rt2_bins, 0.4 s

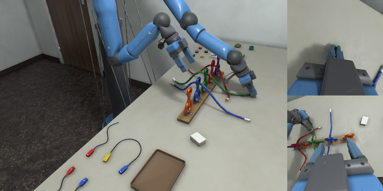R 467 -152 990, 56 6 -83, 1 -100 -7, 75. L 736 89 781, 53 16 -84, 30 -95 0, 8. Base. Camera 813 -991 1442, -48 67 -56, 83 55 -6

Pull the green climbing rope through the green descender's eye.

0 128 128 128 128 128 128 51 128 129 127 129 128 128 254 128 128 128
